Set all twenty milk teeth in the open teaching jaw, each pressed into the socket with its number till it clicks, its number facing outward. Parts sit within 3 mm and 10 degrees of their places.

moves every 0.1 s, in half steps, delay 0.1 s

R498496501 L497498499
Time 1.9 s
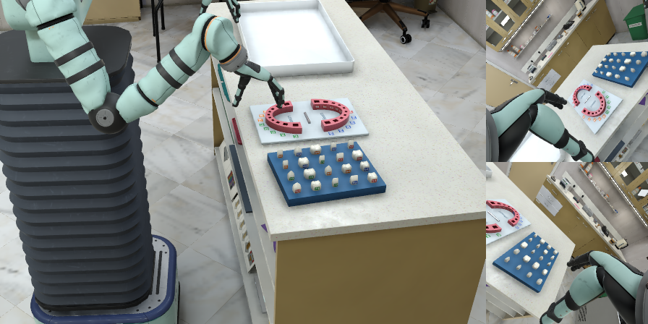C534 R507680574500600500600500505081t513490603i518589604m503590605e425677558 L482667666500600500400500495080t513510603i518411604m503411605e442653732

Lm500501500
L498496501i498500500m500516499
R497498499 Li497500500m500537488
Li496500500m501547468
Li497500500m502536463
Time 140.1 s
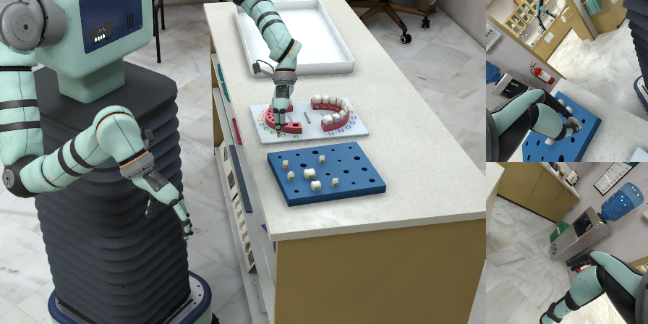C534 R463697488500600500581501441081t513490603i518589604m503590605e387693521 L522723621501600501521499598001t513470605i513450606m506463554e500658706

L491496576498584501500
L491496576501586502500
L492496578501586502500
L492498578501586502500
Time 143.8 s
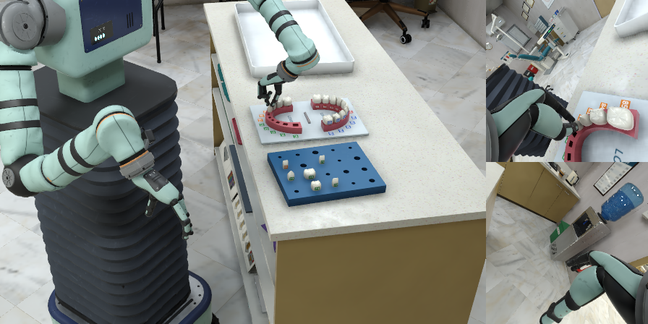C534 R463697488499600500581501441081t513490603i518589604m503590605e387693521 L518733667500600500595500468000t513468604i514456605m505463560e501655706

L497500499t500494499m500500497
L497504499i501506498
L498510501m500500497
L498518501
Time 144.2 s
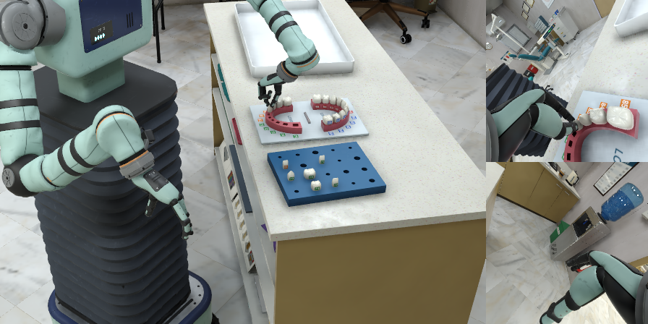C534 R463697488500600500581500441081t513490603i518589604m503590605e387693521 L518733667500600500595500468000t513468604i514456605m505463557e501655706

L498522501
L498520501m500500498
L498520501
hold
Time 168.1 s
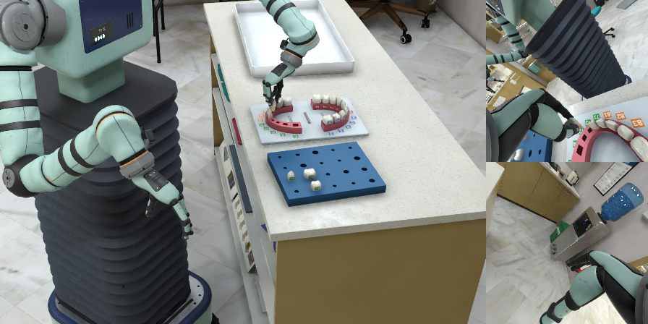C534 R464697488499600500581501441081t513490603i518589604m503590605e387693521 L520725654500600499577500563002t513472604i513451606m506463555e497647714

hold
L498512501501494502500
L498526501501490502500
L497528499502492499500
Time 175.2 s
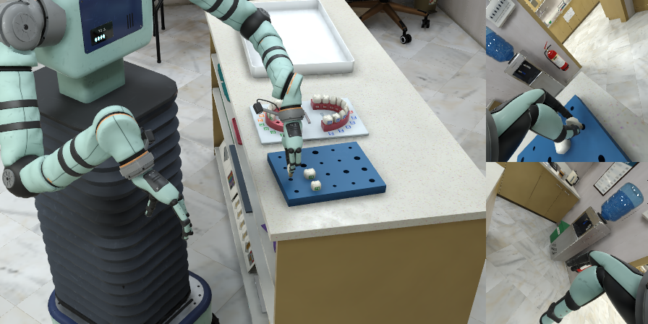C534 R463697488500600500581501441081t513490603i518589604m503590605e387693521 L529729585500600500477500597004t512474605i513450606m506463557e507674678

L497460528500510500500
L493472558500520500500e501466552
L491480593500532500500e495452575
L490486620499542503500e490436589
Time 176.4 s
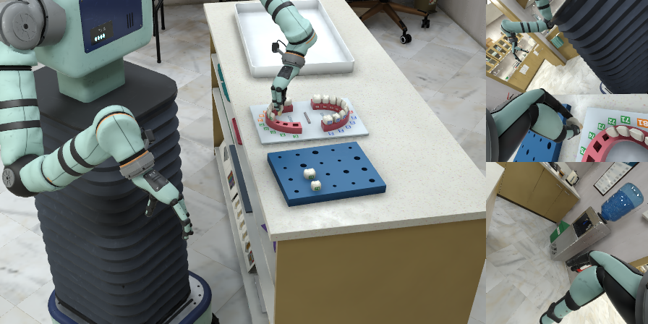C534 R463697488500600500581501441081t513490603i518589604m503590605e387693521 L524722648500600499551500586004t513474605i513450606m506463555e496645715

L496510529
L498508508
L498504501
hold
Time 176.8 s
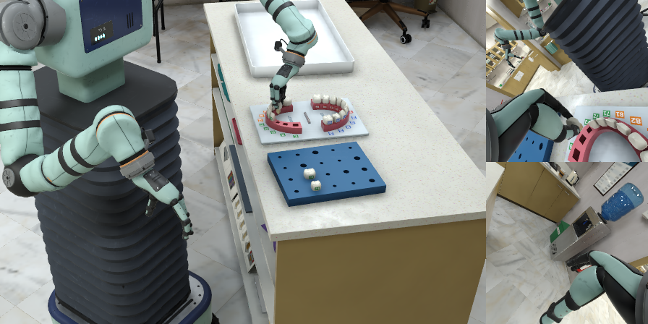C534 R464697488499600500581501441081t513490603i518589604m503590605e387693521 L524725651500600500555500583004t513474605i513450606m506463555e496646715

hold
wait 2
L496512498500496500500
L496526498500492500500
L497528499
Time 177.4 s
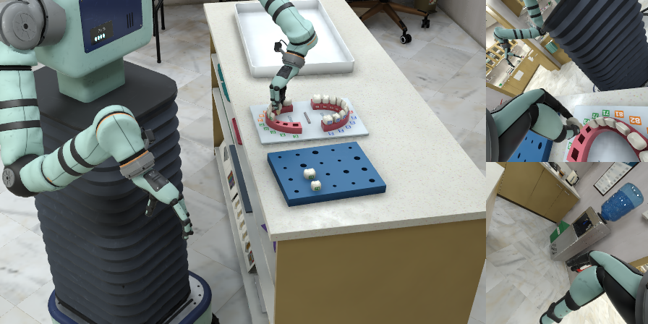C534 R463697488499600500581501441081t513490603i518589604m503590605e387693521 L524727651499600500553500585004t513474605i513450606m506463555e495648715

L497524499
L497520499
L497518499t501494498i501506498
L497516499t500498499i500502499
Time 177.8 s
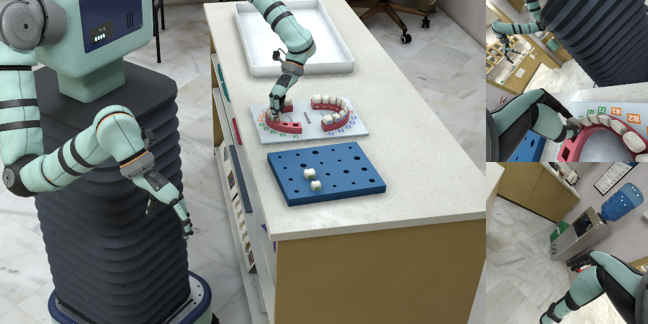C534 R463697488499600500581501441081t513490603i518589604m503590605e387693521 L524733651499600500552501585004t513474605i513450606m506463555e495653714

L497512499t500501500i500499500
L500506500t500501500i500499500
Lt500502500i500498500
L497486499t500502500i499498500
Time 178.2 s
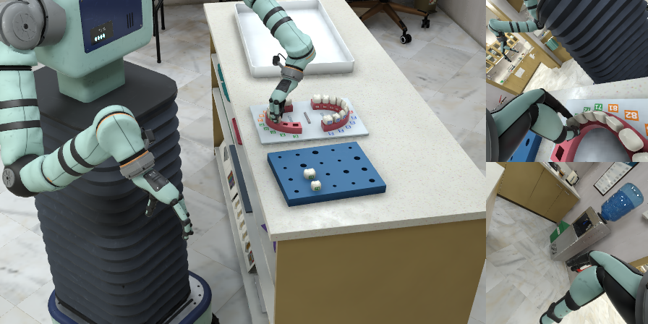C534 R463697488499600500581501441081t513490603i518589604m503590605e387693521 L524736651499600500552500585007t512475605i513448606m506463555e494655713

L496476501t500496500i500502500m499500508
L498480501t500494500
L498486501t500494500
Lt500494500m500500502
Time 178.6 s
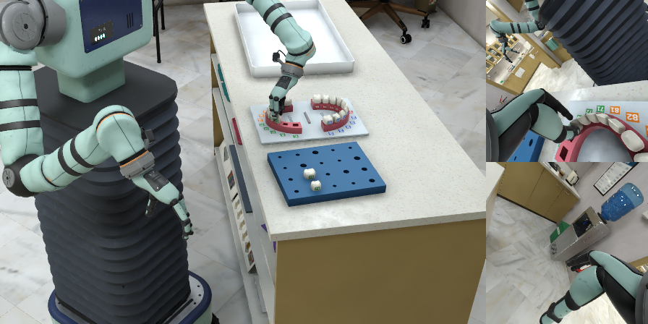C534 R463697488499600500581501441081t513490603i518589604m503590605e387693521 L524733651500600500552500585003t512472605i513449606m505464562e495652714

Lt500495500
Lt500495500
Lt500494500
Lt501496498i501506498m500500499
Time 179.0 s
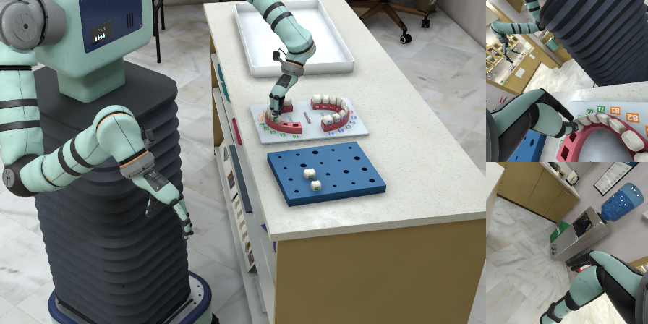C534 R463697488499600500581501441081t513490603i518589604m503590605e387693521 L524732651500600500552500585000t512467605i513450606m505464563e495652714

L499500498t501494497i502509497m500500497
L499506498
L497510499t501492497i501507498m500500497
L496516501t500493498m500500497
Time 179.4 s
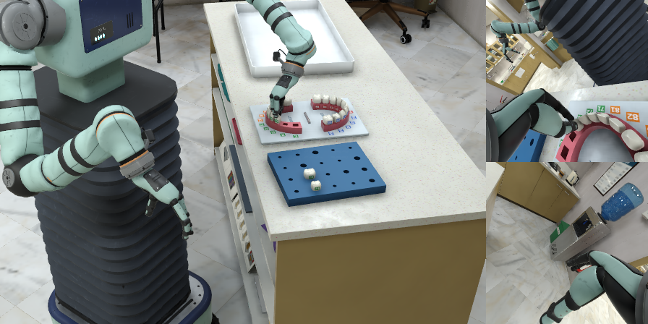C534 R463697488500600500581500441081t513490603i518589604m503590605e387693521 L524733651500600500552500585000t513467604i514453605m505463560e495653714

L497522499
L497522499t501492498i501507498m500500497
hold
hold
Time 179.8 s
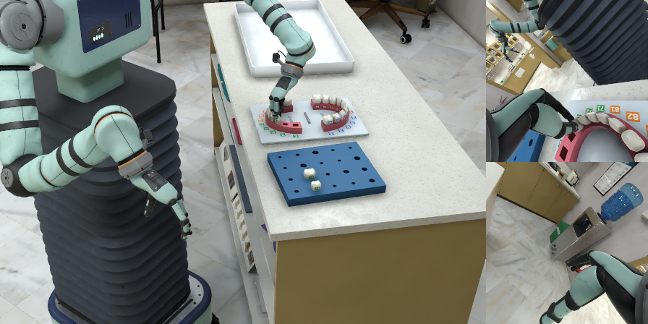C534 R463697488500600500581500441081t513490603i518589604m503590605e387693521 L524733651500600500552500585000t512468605i514454605m505463557e495653713

L499488503t501493498i501505499m500500499
L501460497500498500500t500497500i500501500
L507456474500492500500t500502500i500499500m500500501
L510466447500484500500t500507501i499494501m500500502
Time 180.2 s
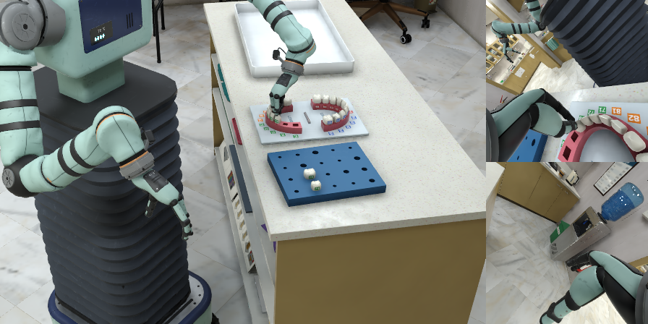C534 R464697488499600500581501441081t513490603i518589604m503590605e387693521 L524729650500600500551500586000t513465604i514456605m505463556e496649714

L518476413500476500500t500512500i499488500
L526484388500468500500t500513500i499487500m500500502
L529490379499464498500i499490500m500500502
L530494376499464498500t500505500
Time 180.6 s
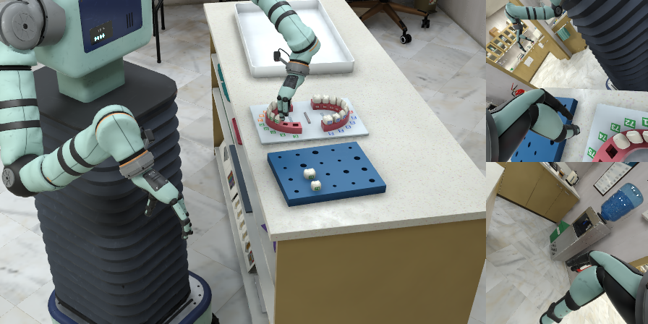C534 R463697488500600500581500441081t513490603i518589604m503590605e387693521 L530725630500600501532499595011t513477605i513444605m505463558e503655704

L531496378499464498500m500500502
L531496378499464498500m500500502
L528496377499466498500
L528496377498466497500m500500502
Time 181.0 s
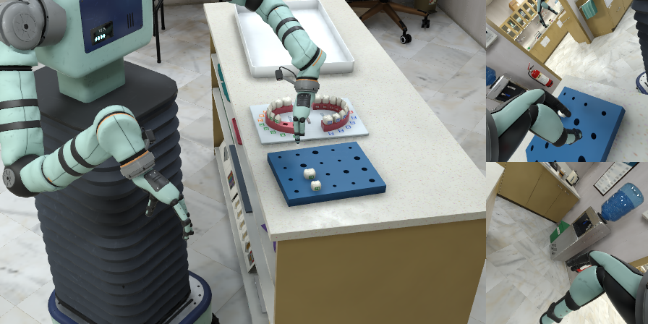C534 R464697488499600500581501441081t513490603i518589604m503590605e387693521 L537725603499600501506499600015t513481605i513441605m505463560e511663686

L528496387498466497500
L525496401499470498500
L517502426499478498500m500500501
L511508452501484497500
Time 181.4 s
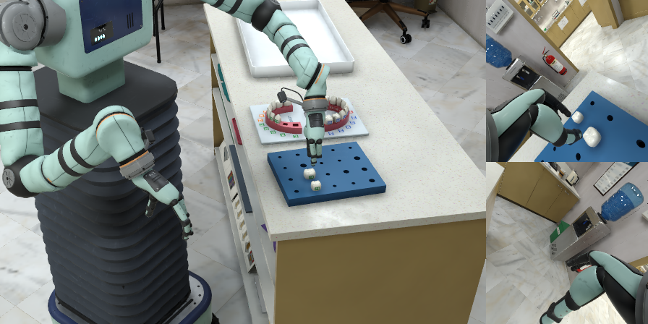C534 R463697488499600500581501441081t513490603i518589604m503590605e387693521 L543725579499600500483500599015t513481605i513441605m505464562e514668667

L504510478
L499510496499498498500
hold
L499500503
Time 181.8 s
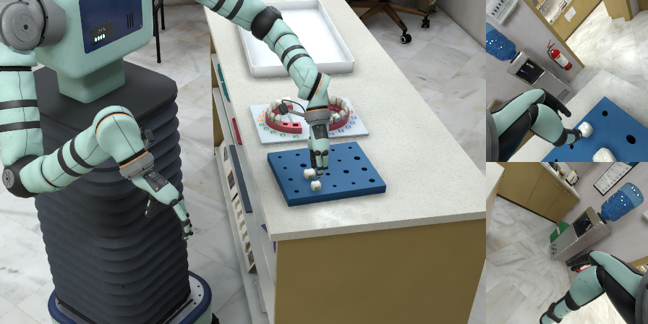C534 R463697488500600500581500441081t513490603i518589604m503590605e387693521 L544728574500600500478500598015t513481605i513441605m505464562e514669664

hold
hold
L498516501
L499534503
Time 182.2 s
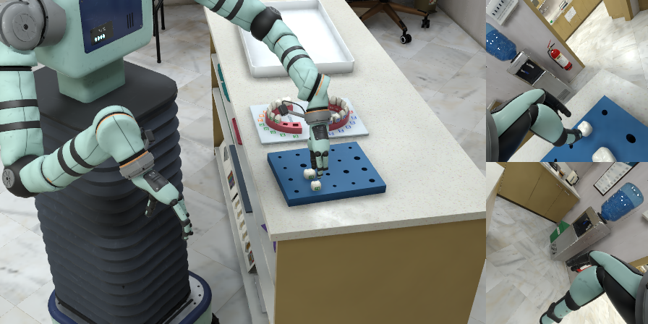C534 R463697488500600500581501441081t513490603i518589604m503590605e387693521 L544729574500600500478500598015t513481605i513441605m505464562e513670663

L499536503
L498534501t500496500i500502500
L498524501t500494500i500504500
L497514499t500494500i500504500
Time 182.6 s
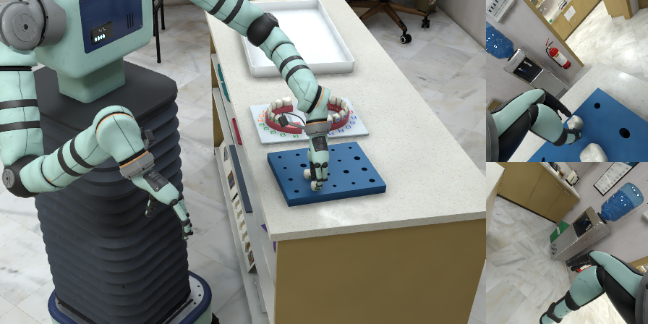C534 R463697488500600500581501441081t513490603i518589604m503590605e387693521 L544737575500600500478500598012t513478605i513442605m505464562e511673661

Lt500495500i500505500
Li500505500
Lt500497499i500502499
Lt501493498i501506498m500500498
L498490501m500500497
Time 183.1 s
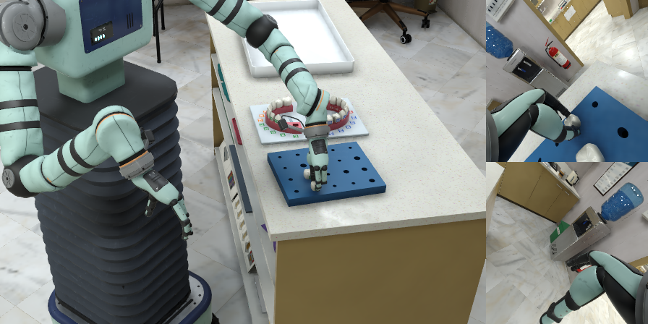C534 R463697488500600500581501441081t513490603i518589604m503590605e387693521 L544738574500600500478500598008t513475605i513445605m505464562e511674661

L498480501t501492498i501507499
L499466503m500500497
L498456501i501507498m500500497
L498450501
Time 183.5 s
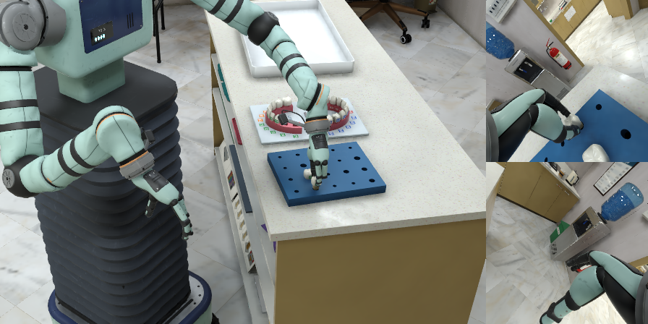C534 R463697488500600500581501441081t513490603i518589604m503590605e387693521 L544732575500600500478500598007t513474605i513445606m505463558e513671663

L499450506
L493460526500504500500m500500497
L487472552500510500500
L482482584500518500500
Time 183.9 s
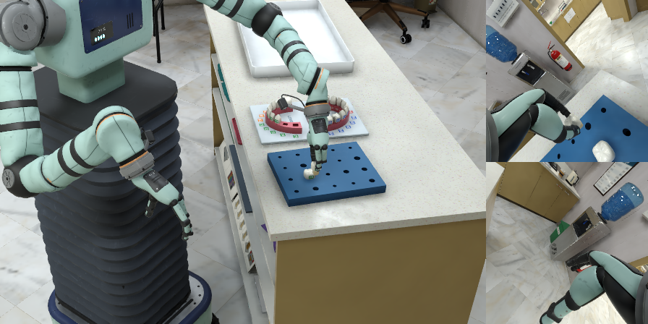C534 R463697488500600500581501441081t513490603i518589604m503590605e387693521 L543724580501600500481500598007t513474605i513445605m506463555e514667671

L477488609498524501500
L474492619499524503500
L472496620501524502500
L474498619501526502500
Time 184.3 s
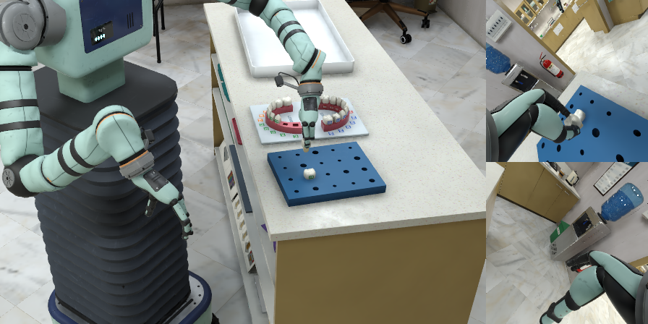C534 R463697488500600500581500441081t513490603i518589604m503590605e387693521 L538722605501600500499500600007t513474605i513445605m506463554e510659692

L474498619501526502500
L475498621501524502500
L476500618501524502500
L476500608501524502500
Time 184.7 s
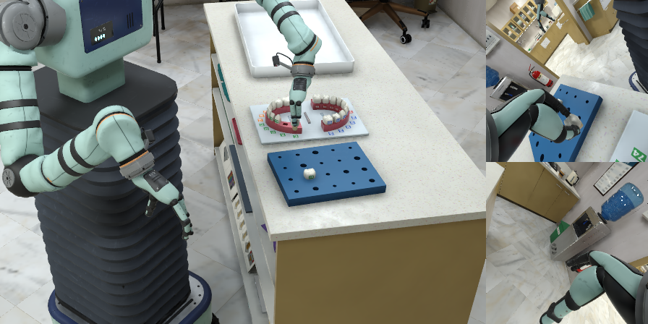C534 R463697488500600500581501441081t513490603i518589604m503590605e387693521 L533722631501600500518500598007t513474605i513445605m506463554e502649709

L478500597500520500500
L483502574500516500500
L488508549501510502500
L495510525501506502500
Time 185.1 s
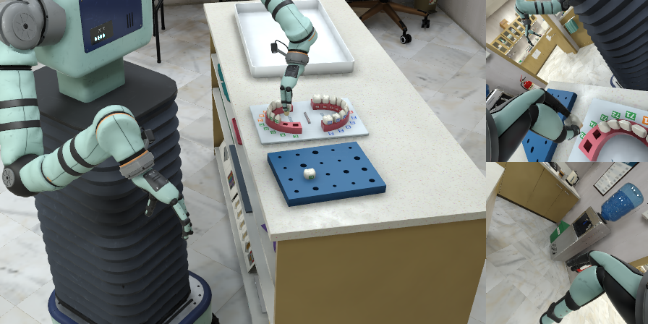C534 R463697488500600500581500441081t513490603i518589604m503590605e387693521 L529723648501600500529500596007t513474605i513445605m506463554e496644716

L498508508
hold
L497498499
hold
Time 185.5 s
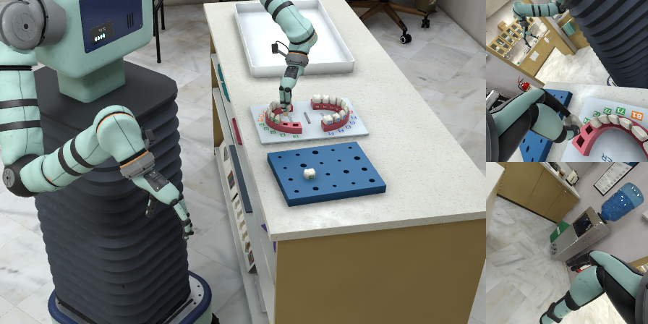C534 R464697488499600500581501441081t513490603i518589604m503590605e387693521 L529725649500600500531500595007t513474605i513445605m506463554e495645716

hold
hold
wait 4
L499512498500498500500
L499528498500496500500
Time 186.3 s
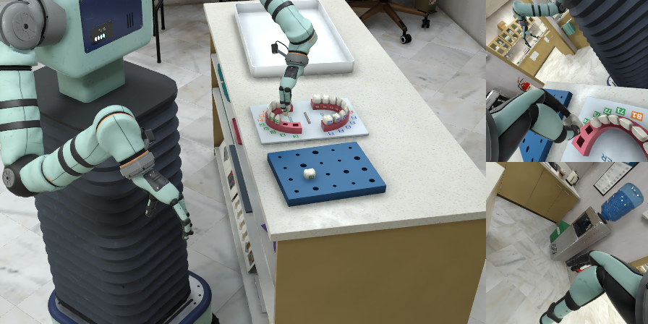C534 R463697488500600500581501441081t513490603i518589604m503590605e387693521 L529726649500600500530500595007t513474605i513445605m506463554e495646715

L499528498
L498524501
L496520501
L497518499t500495499i501505499m500499500
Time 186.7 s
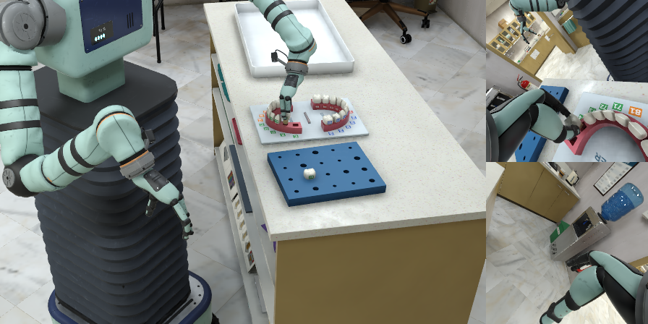C534 R464697488499600500581501441081t513490603i518589604m503590605e387693521 L529733649500600500529500596007t513474605i513445605m506463554e495652714

L497516499t500498500i500502500m500499500
L497512499t500501500i500499500m500501500
L499506498t500501500i500499500m500501500
L500498500t500502500i500498500
